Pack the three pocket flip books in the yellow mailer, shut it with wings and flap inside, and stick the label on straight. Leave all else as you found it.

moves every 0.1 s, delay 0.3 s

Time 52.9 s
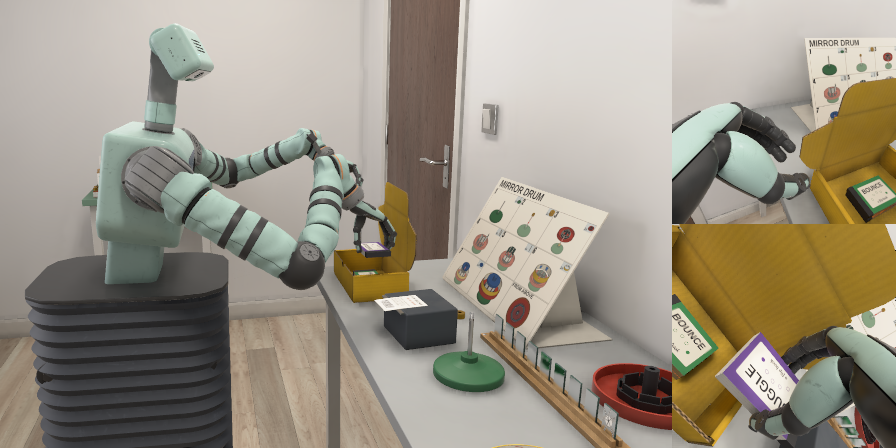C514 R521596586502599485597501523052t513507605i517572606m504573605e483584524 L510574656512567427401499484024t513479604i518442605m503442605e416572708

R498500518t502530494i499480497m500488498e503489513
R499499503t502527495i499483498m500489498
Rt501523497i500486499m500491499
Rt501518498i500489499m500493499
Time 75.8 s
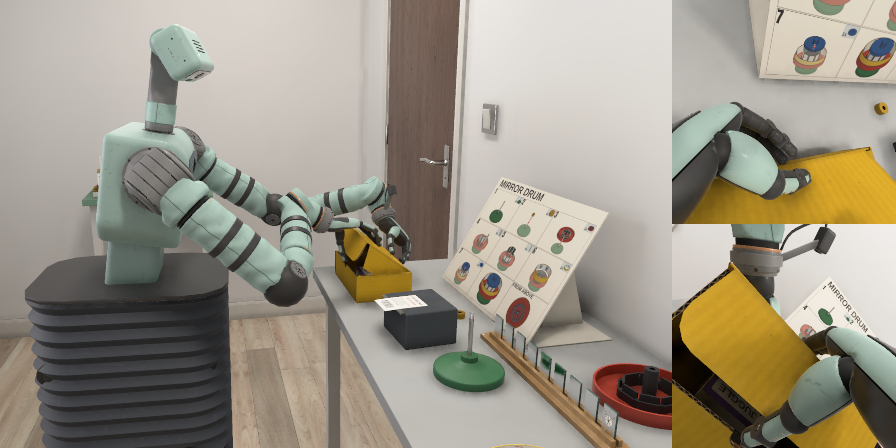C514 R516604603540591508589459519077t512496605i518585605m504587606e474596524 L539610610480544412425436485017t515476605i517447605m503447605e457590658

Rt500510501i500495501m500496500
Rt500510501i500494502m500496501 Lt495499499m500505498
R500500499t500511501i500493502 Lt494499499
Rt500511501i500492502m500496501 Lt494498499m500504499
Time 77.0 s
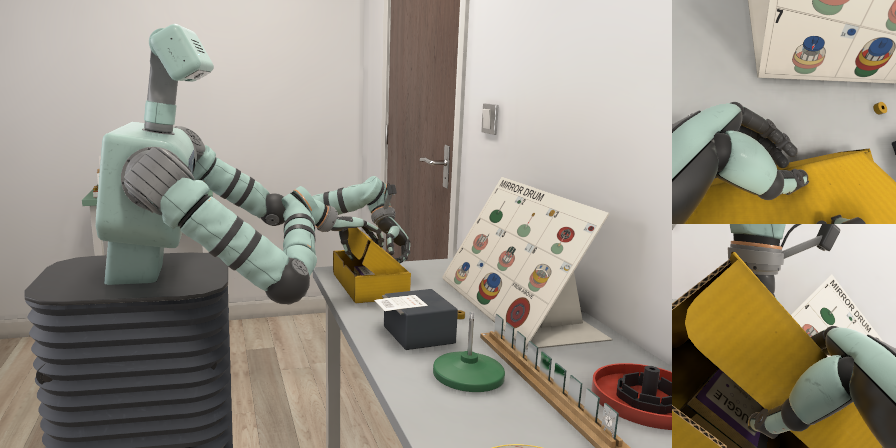C514 R517604604539592508590460519062t513507605i518582606m504583606e475596524 L539609610480544412425436485014t513475604i517447605m503450604e457590658

R502504500497500512500t500498500i500499500
R502505500497500512500t500499500i500499501m500499501 Lm500498501
R501505500497500512500m501498501
R499505499497500511500e501497507
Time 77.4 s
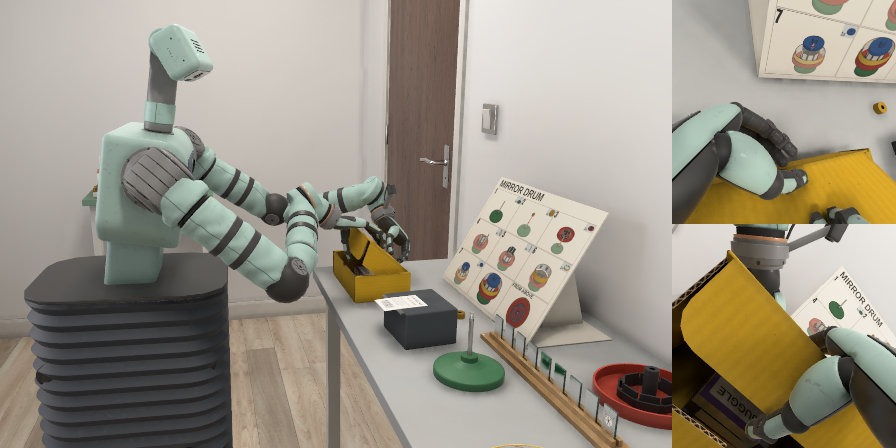C514 R518605604530595506593469520073t513501605i518586605m503586605e475596526 L538609610480544412425436485014t513475604i517447605m503448604e457590658

R497505499498500511500t500502500i500498500m500498500
R496506499498500512500t500501500i500499500m500499500
R494506498497500513500t500500501i500501500m500500501e503496505 Lt496500500
R493505498497500512500t500503501i500499501m500499501e507492502 Lt499500500
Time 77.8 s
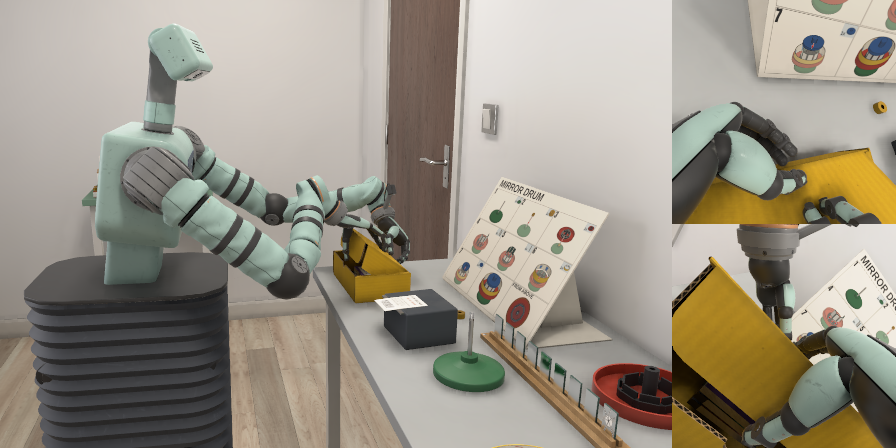C514 R517606604517599503596483520080t512496604i518590604m503590604e475595529 L538609610480544412425436485015t512474604i517447605m503447605e457590658

R494504498498500511500t500502501i500499501m500498501e505493503 Lt502501500
R494504498498500511500t500498500i500501500m500497501e505493503 L499498499t504501500
R495504499498500510500t500493498i499500500m500495502e506491501 Lt504501500
R496503499498500508500m500493502e506492500
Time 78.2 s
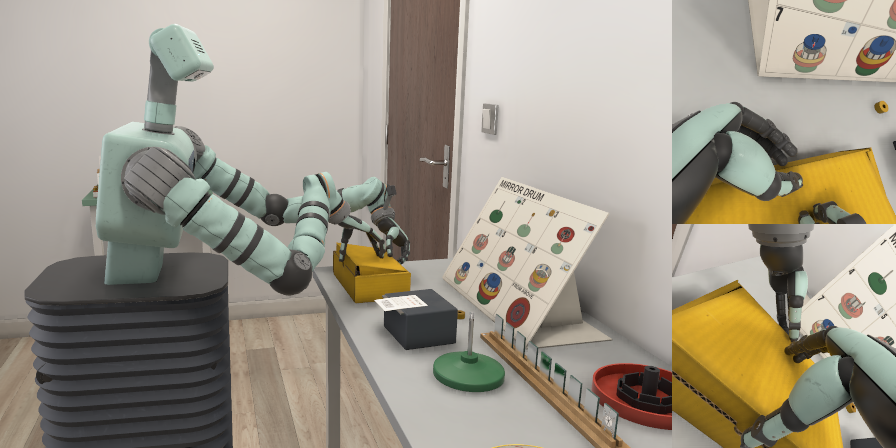C514 R514608603500600500598500520080t512497605i518590604m503594604e476593531 L539610610480544412425436485014t508474604i517447605m503447605e457590658

R497502499i500499501m500490503
Rm501488504
R498503499500500503500m501486504
Rm501484504
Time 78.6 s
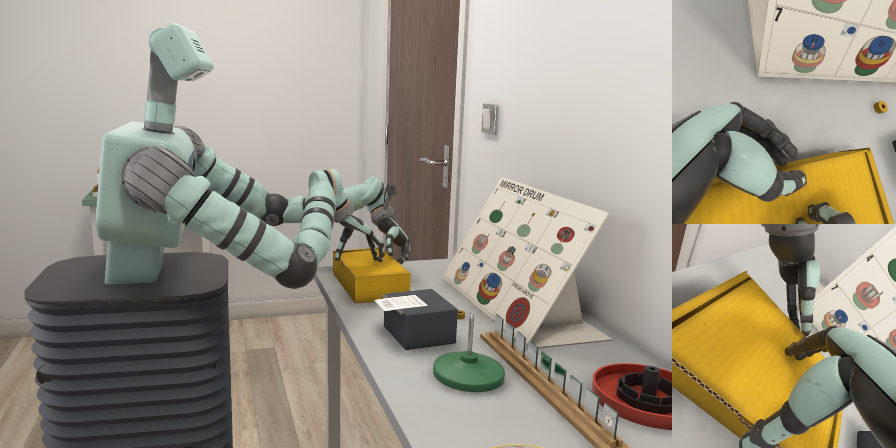C514 R513608603491600497598509520080t512491603i517591604m503598603e478590531 L538610610480544412425436485015t512475604i517447605m503447605e457590658

R498504499m501483504
Rm500482504
Rm500481504
Rm500480504
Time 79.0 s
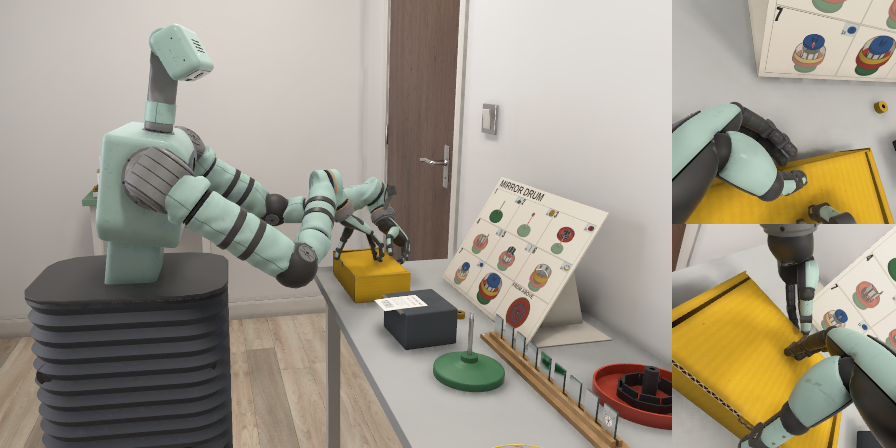C514 R513608603491600498598509520080t512489603i518590604m503597603e479590531 L538610610480544412425436485015t512475604i517447605m503447605e457590658

Rm500479503
Rm500478503
hold
Rm501481502
Rm501483502
Rm501484502
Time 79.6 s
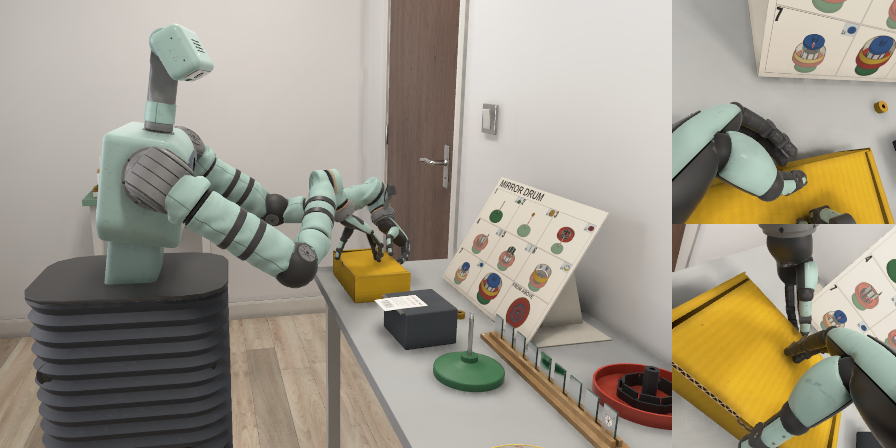C514 R514608603492600498598508520080t512490603i518590604m503591605e479590531 L538610610480544412425436485015t512475604i517447605m503447605e457590658

hold
Rm500487502
Rm500488502
Rm500489502
hold
Rm500490502
hold
Rm500491502
Rm500492502
hold
Rm500493502
hold
Rm500494502
hold
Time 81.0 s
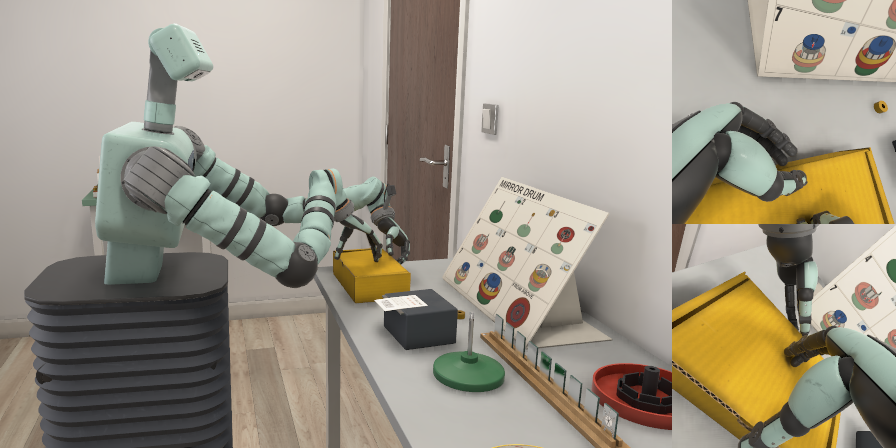C514 R513608603492600498598509520080t512490603i518590604m503587606e479590531 L538610610480544412425436485015t512475604i517447605m503447605e457590658

Rm500495502
hold
Rm500496502
hold
Rm500496502
Rm500497502
hold
Rm500498501
hold
R498503499t500510501i500491501m500496500 L500493502t501502500i500497500m500497500
R498495499t500515502i500486502m500491500 L500477507500501499500
R499486499t500516501i500485501m500489500 L498468511501504497500t501503500m500497500
R499477496500500501500t500514500i500488500m500489499 L494473515503509493500
R499476491501499498500t500511500i500489500m500489500 L492480516504513490500
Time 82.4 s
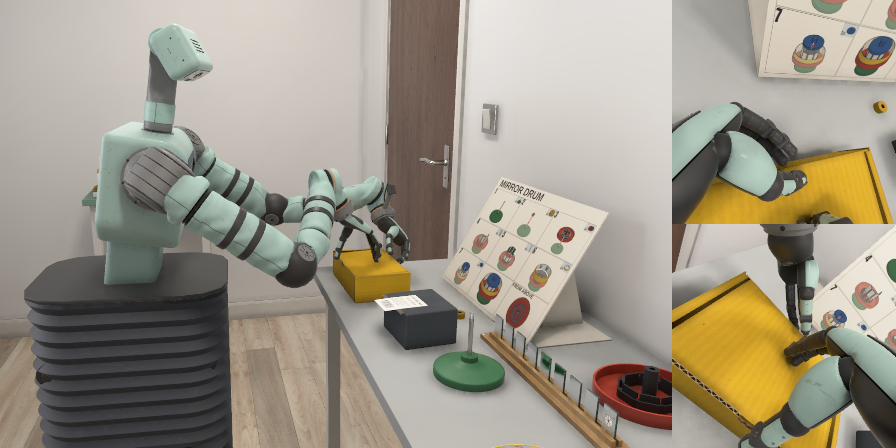C514 R513608603491600498598509520080t512491603i518588604m503588606e479590531 L538609610480544412425436485016t512475604i517446605m503446605e457590658

R501481483502498494500t500512500i500489500m500488500 L491487514504514489500
R502487476502498492500t500513500i500488500m500488500 L491493513505514489500
R503492472502499492500t500511500i500488500m500488500 L492495512505514489500
R504495471503499492500t500503500i500494500m500489500 L492494513504514489500
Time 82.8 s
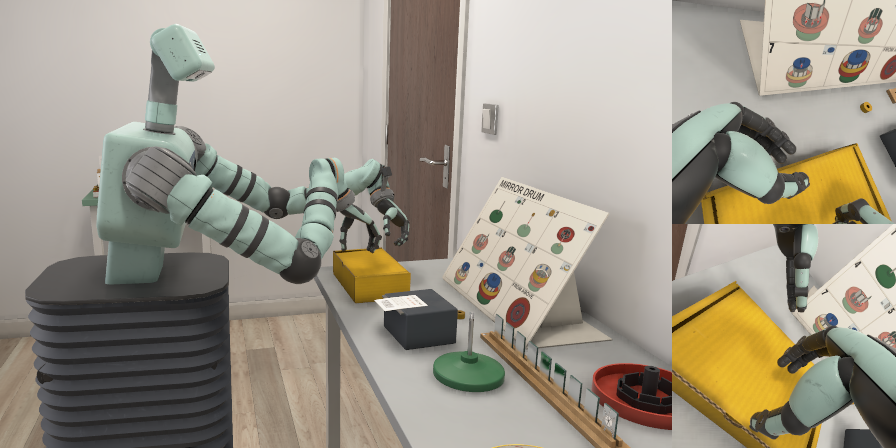C514 R513600601491600498597509521051t512509604i518570605m503574605e480588531 L537598616474549417417444492021t513478604i517444605m503444605e458586664

R504497472503498491500t500503500i500496500m500495500 L491494513504514489500e500499502
R503497473502498491500t501500500i500498500m500499500 L491494512505515489500
R503496472502498491500t501511498i500491498m500498499 L491494513505514489500
R504496472503498491500t500501500i500499500m500499500 L491494513504514490500
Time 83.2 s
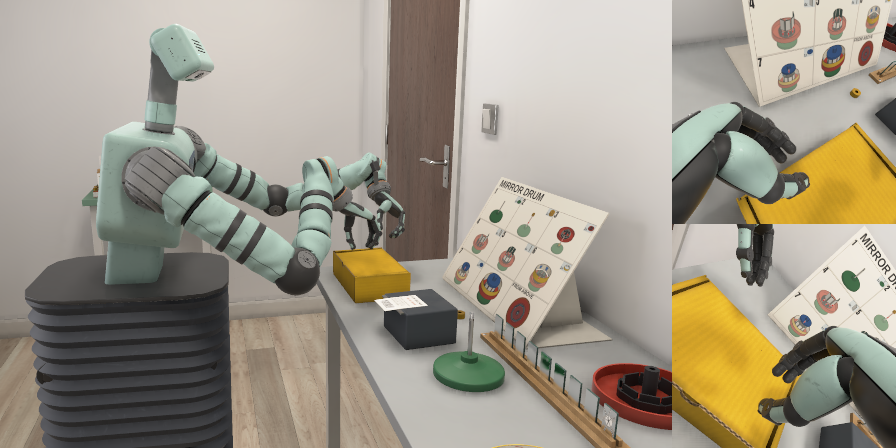C514 R516597589504600502597496523025t512521605i518557606m503560606e479590519 L533596623467560427409460508022t513478604i518444605m503444605e457585667

R504496472503498491500t501510498i499494498m500495499 L491494513504514490500
R504496472503499491500t500497501i500504501m500499501 L491494513505514489500
R503496472503499491500m500499500 L490494513505514489500
R503496472502498490500 L490494513504514489500
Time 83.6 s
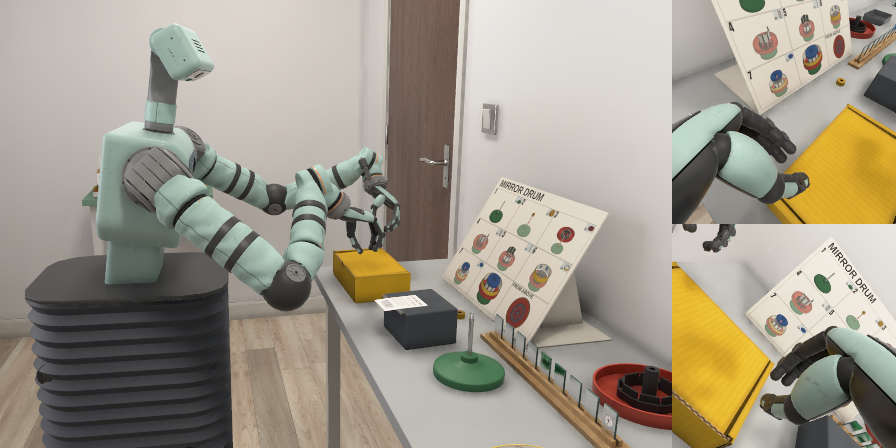C514 R518595576520598508594479526016t513526604i518552605m503557605e474592499 L529594630463572441407476528022t513478604i517444605m503444605e455585670

R504497473502498491500 L490494512504514489500
R504497473503498491500e481491465 L490494513505514490500
R504497473503498491500 L491494513505514490500
R504496472503499491500 L491494513504515489500
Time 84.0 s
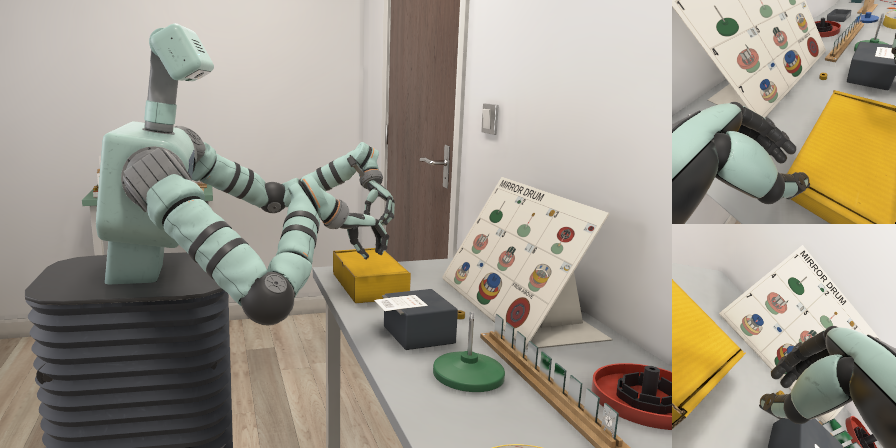C514 R520594563534593512589464528019t513524605i518555606m503555605e466590483 L525592636466582454412490547022t513478604i517444605m503444605e454584673

R504496472503499491500 L490495513504515489500
R504497473503498490500 L490495513505514490500e498500502
R504497474503498490500 L490494513505514490500
R503497475503499492500 L490494513504514489500
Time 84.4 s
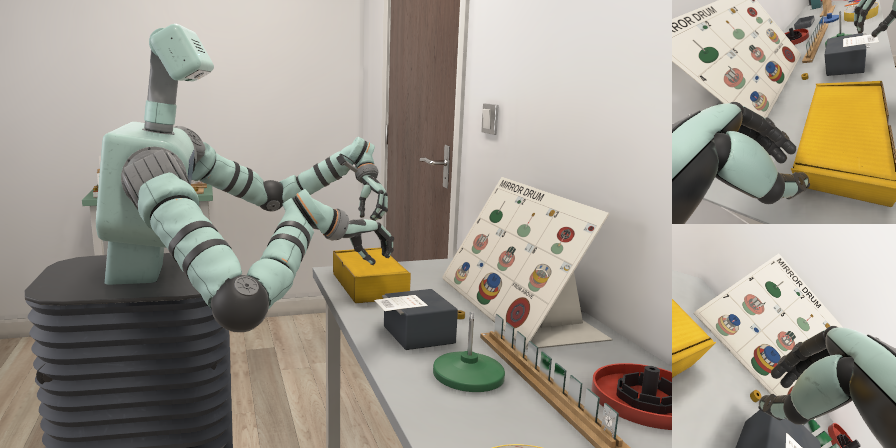C514 R523593553545588516584453528019t513524605i518555606m503555605e458587472 L522590642471589466422499563022t513478604i517444605m503444605e453584676

R502498478502499493500 L490495514504514489500
R501498484501499494500 L491495512504512491500
R500498493501499497500 L495497506
R500499498
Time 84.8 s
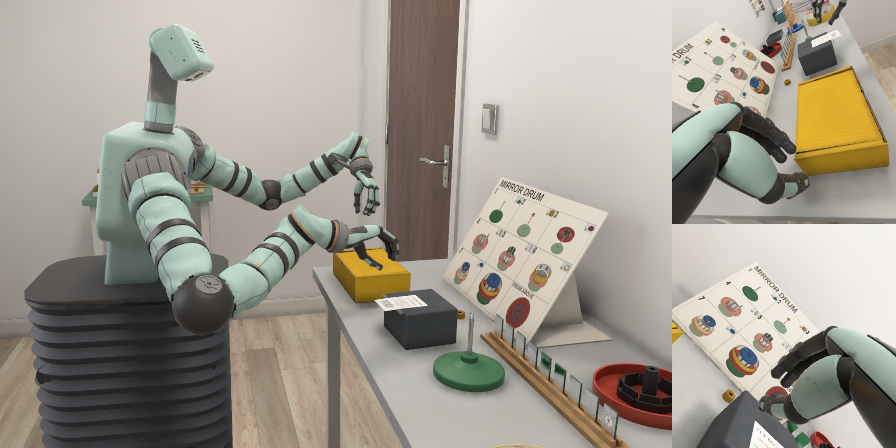C514 R525591541556580521575440528019t513523605i518556606m503555605e447583461 L519589648481595477438506578022t513478604i517444605m503444605e451584678

L499499500500500500500
hold
hold
hold
